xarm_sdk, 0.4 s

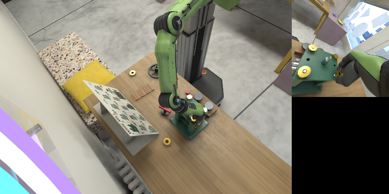R 411 -568 203, 18 -7 -98, 47 88 2, 18, tips 15 31 124, 23 64 125, 7 63 125, -10 44 55. Base. Camera 620 -896 1071, -45 23 -86, 62 78 -11
arm.set_servo_cartesian([410.7, -567.6, 202.8, 178.5, 11.0, 152.0])
arm.set_gripper_position(160)
arm.move_thumb(15.3, 30.8, 124.0)
arm.move_index(23.3, 64.3, 125.3)
arm.move_middle(6.9, 63.3, 124.6)
arm.move_ring(-9.9, 43.5, 55.4)
base.move(0.0, 0.0, 0.0)

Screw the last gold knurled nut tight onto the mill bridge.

arm.set_servo_cartesian([411.0, -566.9, 195.8, 178.5, 10.9, 149.3])
arm.set_gripper_position(26)
arm.move_thumb(16.6, 43.3, 120.2)
arm.move_index(22.3, 57.9, 123.4)
arm.move_middle(6.6, 58.1, 122.5)
arm.move_ring(-9.9, 42.9, 55.6)
